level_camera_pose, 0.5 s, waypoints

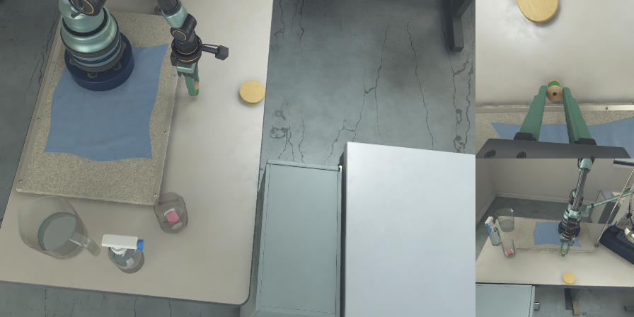R -62 1106 655, 6 100 -2, -20 -1 -98, 27. Camera 1166, 4 92 38, 100 -5 0
R484776414506600498480499402027

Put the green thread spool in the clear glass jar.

R479755368501600498434499425017
